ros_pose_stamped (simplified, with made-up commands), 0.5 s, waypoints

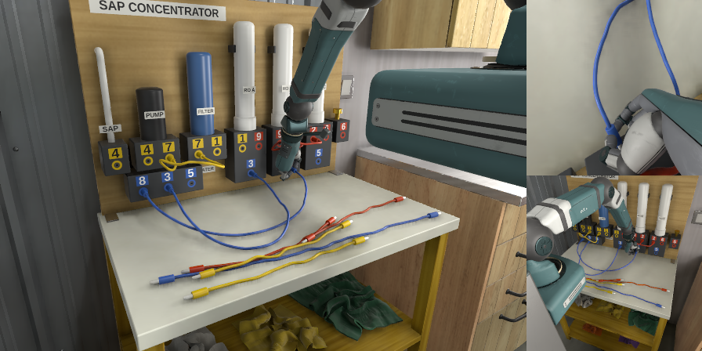R 723 -135 69, 51 -60 -62, -4 70 -71, 2, tips 19 35 106, 18 58 108, 7 45 62. Camera -136 478 404, 82 -48 -32, -51 -86 1
pose: {position: {x: 0.7232, y: -0.1345, z: 0.0690}, orientation: {x: -0.122, y: 0.891, z: -0.368, w: 0.237}}
gripper: {position: 0.0016}
thumb: {thumb_x: 0.0186, thumb_y: 0.0348, thumb_z: 0.1062}
index: {index_x: 0.0183, index_y: 0.0577, index_z: 0.1078}
middle: {middle_x: 0.0068, middle_y: 0.0451, middle_z: 0.0622}

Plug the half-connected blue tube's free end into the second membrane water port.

pose: {position: {x: 0.7295, y: -0.1335, z: 0.0679}, orientation: {x: -0.127, y: 0.890, z: -0.367, w: 0.238}}
gripper: {position: 0.0002}
thumb: {thumb_x: 0.0202, thumb_y: 0.0520, thumb_z: 0.0964}
index: {index_x: 0.0223, index_y: 0.0422, index_z: 0.0978}
middle: {middle_x: 0.0068, middle_y: 0.0451, middle_z: 0.0621}
